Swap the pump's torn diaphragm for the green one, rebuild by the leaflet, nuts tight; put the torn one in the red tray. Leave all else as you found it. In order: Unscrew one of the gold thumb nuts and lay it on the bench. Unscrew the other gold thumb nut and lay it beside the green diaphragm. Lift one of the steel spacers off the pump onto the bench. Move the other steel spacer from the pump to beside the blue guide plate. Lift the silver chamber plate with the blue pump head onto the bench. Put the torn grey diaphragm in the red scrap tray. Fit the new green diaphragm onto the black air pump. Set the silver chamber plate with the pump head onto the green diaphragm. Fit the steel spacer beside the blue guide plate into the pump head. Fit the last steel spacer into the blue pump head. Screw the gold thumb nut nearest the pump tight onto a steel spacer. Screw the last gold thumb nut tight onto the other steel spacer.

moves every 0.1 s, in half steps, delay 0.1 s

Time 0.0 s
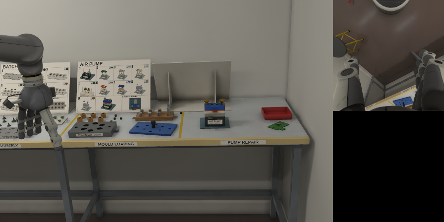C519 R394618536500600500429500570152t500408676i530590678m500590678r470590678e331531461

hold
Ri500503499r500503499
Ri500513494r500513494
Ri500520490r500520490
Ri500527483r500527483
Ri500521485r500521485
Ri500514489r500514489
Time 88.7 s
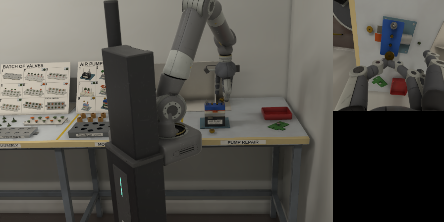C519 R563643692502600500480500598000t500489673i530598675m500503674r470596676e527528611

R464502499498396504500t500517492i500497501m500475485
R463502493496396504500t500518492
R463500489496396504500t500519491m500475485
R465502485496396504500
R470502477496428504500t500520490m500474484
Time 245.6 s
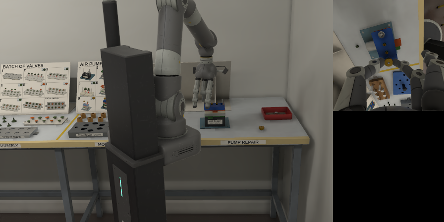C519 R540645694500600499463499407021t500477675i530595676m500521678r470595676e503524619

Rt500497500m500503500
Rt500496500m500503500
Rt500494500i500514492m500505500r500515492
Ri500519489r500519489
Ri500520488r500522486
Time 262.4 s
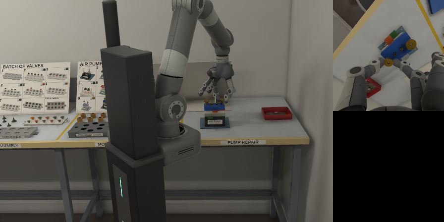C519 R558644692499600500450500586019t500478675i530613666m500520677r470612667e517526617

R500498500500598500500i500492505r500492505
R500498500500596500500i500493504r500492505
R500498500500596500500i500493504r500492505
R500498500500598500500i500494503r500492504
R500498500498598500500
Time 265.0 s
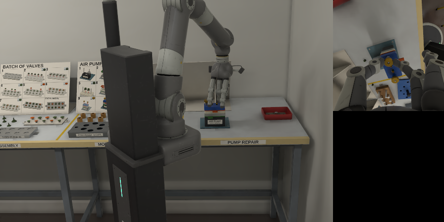C519 R558644692499600499458499409019t500478676i530597676m500520678r470596676e509526623

R500494498
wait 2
R500494500500484500500t500512496i500499500m500481493r500499500
R500494500500466500500t500501500i500501500m500499500r500501500
R500496498502438500500t500499500i500501500m500501500r500501500
R500496498502414500500t500497499m500502499
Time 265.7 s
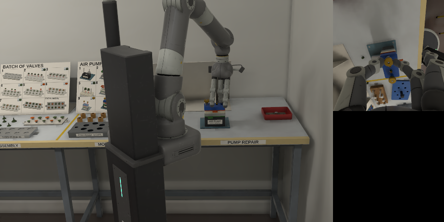C519 R558644692499600500484499401023t500476676i530598676m500523679r470597676e510526622

R500498498500404500500t500497499i500499500m500502499r500499500
R498500500500402500500t500494500i500507496m500506500r500507496
R500502500500402502500t500494500i500515491r500517490
R500500498500402502500t500496500i500520487r500517490
R500500500500402500500i500516489r500516489
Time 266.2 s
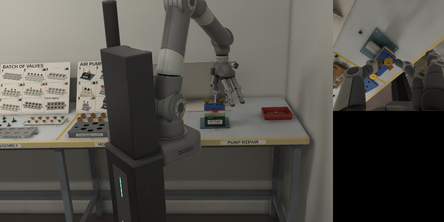C519 R558644692499600499570500429035t500470676i530610668m500528678r470610668e511526621

R500500500500404500500i500513490r500513490
R500500500500404502500r500510492
R500500500500402502500i500505496
R500500500502402500500r500503498
R500500500502404500500i500501499
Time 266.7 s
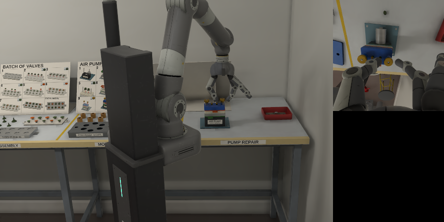C519 R558644692500600500599500514036t500469676i530624657m500528678r470624657e513526620

R500498498500404500500
R500498500500402500500
R500500500500402502500i500503497
R500500498500404502500
R502500500500404500500
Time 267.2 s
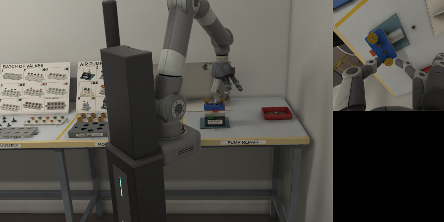C519 R558644692499600500547501588036t500469676i530622659m500528678r470625657e515526619

R500500500500402500500
R500500500500402500500
R500500500500404500500
R500500500500404500500
R500500500500404500500t500504500i500502498m500496500
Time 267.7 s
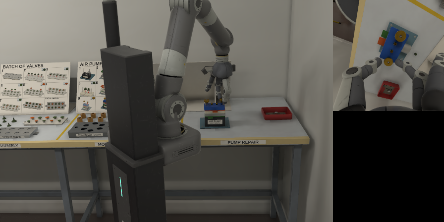C519 R558644692500600500457500590036t500469676i530622659m500528678r470625657e516526617

R500500500500402500500m500495500
R500500498500402500500t500504500m500495500
R500500500500402502500t500504500i500503497m500495500
R500500500500404502500t500504500m500495500
R502500500500440500500t500504500m500495500
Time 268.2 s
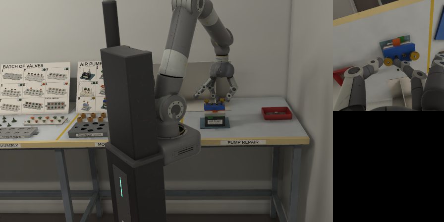C519 R558644692499600500402499518024t500475676i530621660m500522678r470625657e519526616

R500500500500494500500t500501500m500498499
R500500500500544500500t500509497i500501499m500484494r500498502
R500500500500578498500t500518493i500498502m500471487r500494505
R500498500500594498500t500523490i500494505m500464481r500491507
R502498500500598500500i500493506r500492506
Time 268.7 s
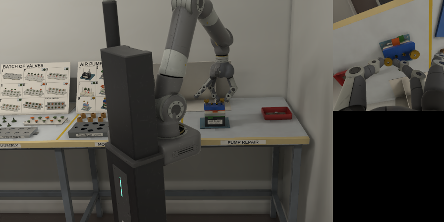C519 R558644692500600500418500557019t500477675i530618663m500519678r470619662e517526617

R502498500500598500500t500524490i500492506m500464482r500492506
R502498500500598500500t500523490i500494504r500492505
R502498500500598500500i500495504r500492505
R500498498500598500500i500495503r500492505
R500498498498598498500i500495503r500492505
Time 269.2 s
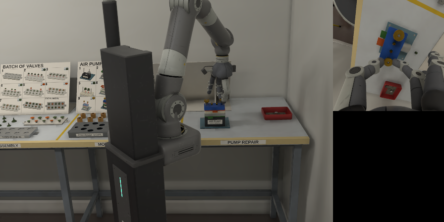C519 R558644692499600500498500600019t500477675i530608670m500519677r470607670e515526618

R500498498498598500500r500492505
R500498498500598500500i500496502r500493503
R500498498500596500500
R500498498498596500500i500496502r500497501
R500498498498598500500i500496502r500497501
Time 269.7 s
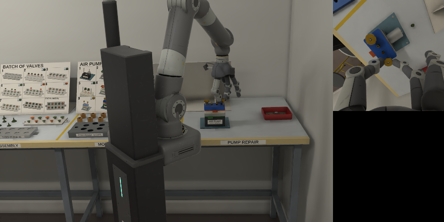C519 R558644692499600499580501560019t500477675i530602673m500519677r470597675e514526620

R500498498500598498500
R500496498500596498500i500497501
R500496498500596500500
R500498500500598500500i500497501
R498498500500598500500i500497501
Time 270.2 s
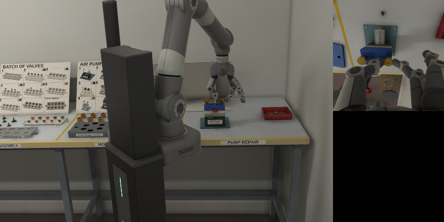C519 R558644692500600499596500471019t500477675i530597675m500519677r470595676e512526621

R498496500500598500500
R498496500500598500500
R498498500500598500500
R500498500500596500500
R500496500500596500500
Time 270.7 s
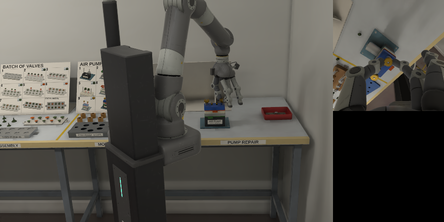C519 R558644692499600499533500406019t500477675i530595676m500519678r470595676e510526622

R498496500500598500500
R500496500500598500500
R500498500500580500500t500515494m500475489
R500498500500528498500t500504499m500494498
R500498500500474500500t500499500m500501500
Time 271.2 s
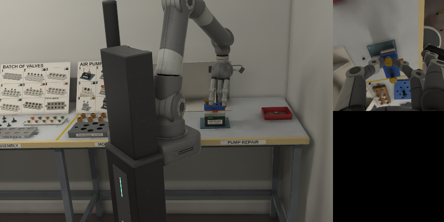C519 R558644692500600500464499407020t500477675i530595676m500520678r470595676e509526623

R500498500500434500500t500498500m500502500
R500500500500412500500t500497500m500502500
R498500500500402500500t500495500i500504498m500505500r500504498
R500500500500402502500t500494500i500515492m500506500r500517491
R500500500500402502500t500496500i500520488r500520489
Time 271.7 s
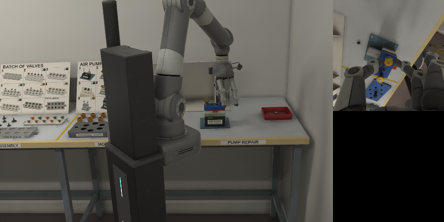C519 R558644692500600499542499409031t500471676i530600673m500526678r470600673e510526622

R500500498502402500500i500519488m500502500r500516490
R500500498502402500500i500515489r500513490
R500500500500402502500r500510492
R500500500500404502500i500506495
R500500500500404500500r500504497
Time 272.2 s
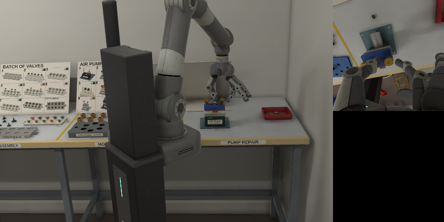C519 R558644692499600500598501480035t500470676i530622659m500528678r470622659e512526620

R500498500500402500500
R500500500500402500500i500501499r500501499
R500500500500404502500
R500500498500404502500
R502500500500404500500
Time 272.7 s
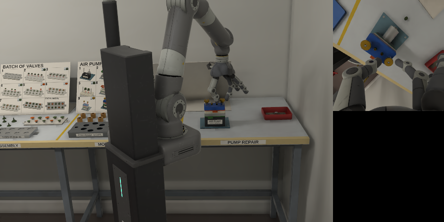C519 R558644692499600499574501568035t500470676i530624657m500528678r470624657e514526619

R500500500500404500500r500501500e513500491
R500500500500402500500
R502500498500402502500
R500500500500404502500
R500500500500404500500
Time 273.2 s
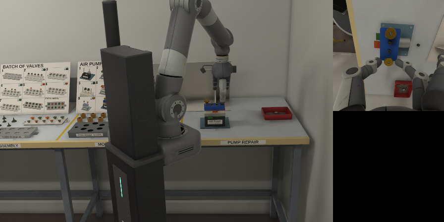C519 R558644692499600499489501599035t500470676i530624657m500528678r470625657e517526618

R500500500500402500500
R500500500500402500500t500504500m500495500
R500500500500404500500
R500500500500404502500t500504500m500495500
R500500500500404502500t500504500m500494500
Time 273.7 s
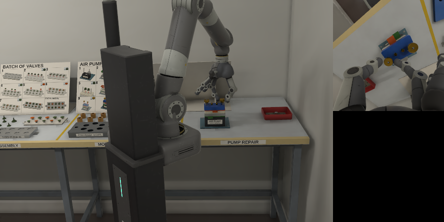C519 R558644692500600499413500550028t500473676i530624657m500524678r470625657e519526616

R502500500500406500500t500504500m500495500
R500498500500436500500t500504501m500494500
R500500500500476500500t500501500m500499499
Rt500507497i500498502m500487495r500498502
Rt500516493i500495505m500473488r500495505
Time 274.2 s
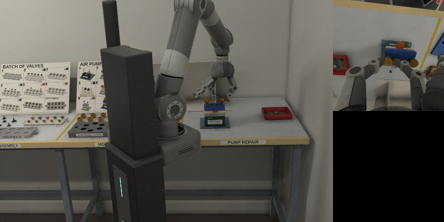C519 R558644692500600499400500504022t500476676i530624657m500521678r470625657e520526616

Rt500524490i500493506m500462481r500493506
Rt500523490i500492506r500492507
Ri500492506r500492506
R502500498i500492506r500492506
Ri500492505r500492506
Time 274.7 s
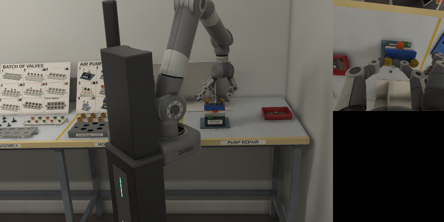C519 R558644692500600499400500505019t500477675i530613666m500520678r470613666e520527616

Ri500492505r500492505
R502500500i500492505r500495503
Ri500492505
R502500500500506500500i500492504r500496502
R502500500500520500500
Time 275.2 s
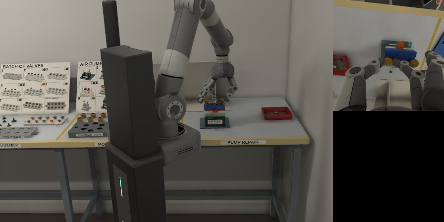C519 R558644692499600499400499506019t500477675i530600674m500520678r470605672e520527616

R502500498500542500500i500497501r500495502
R502500498500570498500i500496501r500496502
R502500500500590498500i500497501m500463481r500496502
R502500500500598498500r500495502
R502500498500600500500
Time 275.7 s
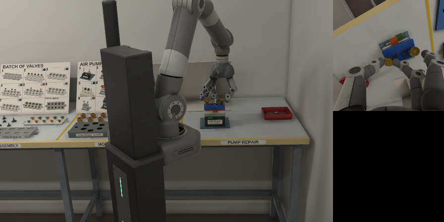C519 R558644692500600500426500567019t500477675i530595676m500520678r470598675e518526617

R500500498500600500500
R500500498498598498500
R500500498498598498500
R500500498500598500500
R500500498500598500500
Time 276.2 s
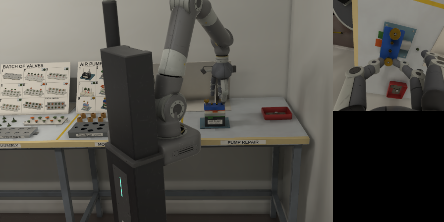C519 R558644692500600500511500599019t500477675i530595676m500520678r470595676e516526618

R500500498498598500500
R500500500498598500500
R500500500500596500500
R500500500500596500500
R500500500500598500500
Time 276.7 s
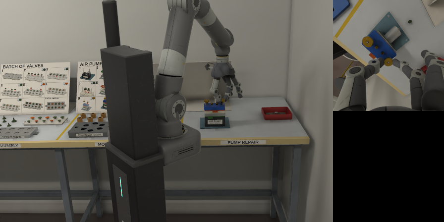C519 R558644692499600500587501550019t500477675i530595676m500520678r470595676e514526619

R500500500498598500500
R500498500498598500500
R500500500500596500500
R500500500500596498500
R500498500500598500500
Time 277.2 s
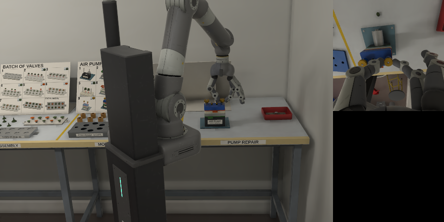C519 R558644692500600499591500459019t500477675i530595676m500520678r470595676e512526621

R500500500500598500500
R500500500500598500500
R500498500500598500500
R500498500500596500500
R500500500500596500500
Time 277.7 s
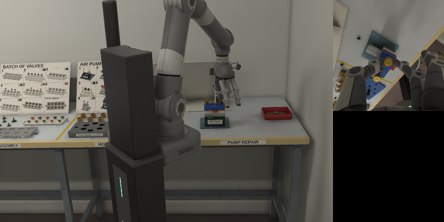C519 R558644692499600500521500402019t500477675i530595676m500520678r470595676e510526622

R500500500500598498500
R500498500500592498500t500518492m500470486r500499500
R502500500500546500500t500507498m500488496r500499500
R502500500500490500500t500499500m500501500r500501500
R502500500500444500500t500498500m500502500r500501500
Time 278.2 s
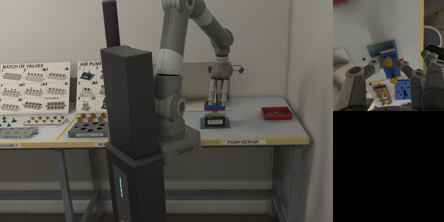C519 R558644692500600499468499405021t500476675i530595676m500521678r470595676e509526623

R500500500500414500500t500497500m500502500
R500500500500402502500t500496500m500503500
R500500500500402502500t500493500i500513493m500507499r500513493
R500500500500404500500t500496501i500520489m500505500r500519489
R498500500502402500500t500498500i500518490r500520488
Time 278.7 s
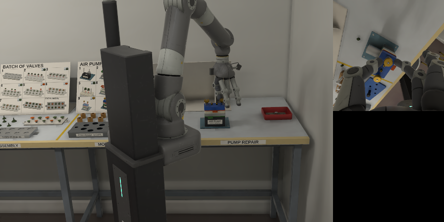C519 R559644692500600499553499415034t500470675i530606670m500527678r470606670e511526622

R500500500500402502500i500514491r500515489
R502500498500402502500i500511491r500511492
R500500500500402502500i500509493r500507494
R498500500500404500500
R500500500500404500500r500502498
